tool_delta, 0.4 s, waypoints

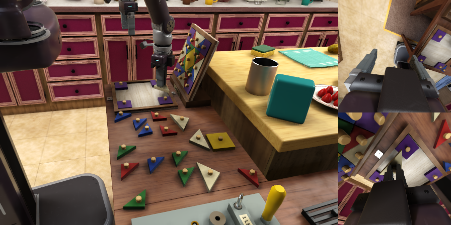R -10 433 867, 0 100 -1, -39 -1 -92, 12. L -174 306 1135, 1 100 0, 42 0 -91, 94. Base. Camera 502, 3 55 83, 100 -5 0

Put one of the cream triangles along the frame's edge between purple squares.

R495480503501500501488 L500500500500500500500 B500500500
